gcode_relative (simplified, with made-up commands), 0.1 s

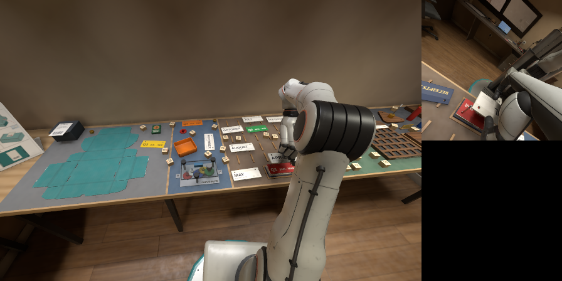R 504 -183 872, 0 3 -100, -99 -12 0, 30, tips 22 32 157, 23 101 158, 9 64 89, -15 61 80, -31 59 72. Base. Camera 24 159 1433, 72 2 -69, 3 -100 0

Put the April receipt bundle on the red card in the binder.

G91 G1 X0.9 Y-2.3 Z0.6 A0.0 B0.3 C0.3 S14.7
